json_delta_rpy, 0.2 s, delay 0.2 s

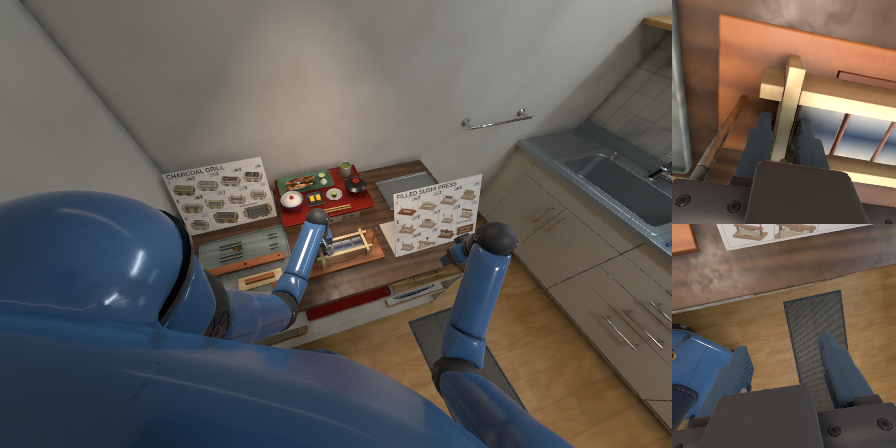R 551 -180 1108, 30 2 -95, 63 -76 18, 64. L 495 278 908, 0 0 -100, 66 -75 -1, 24. Base. Head 24 54. Camera 97 30 1742, 54 24 -81, 41 -91 0

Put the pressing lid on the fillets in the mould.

{"left": {"position": {"x": -0.1, "y": 0.0, "z": 28.7}, "rotation": {"roll": 0.1, "pitch": -1.5, "yaw": 0.0}}}
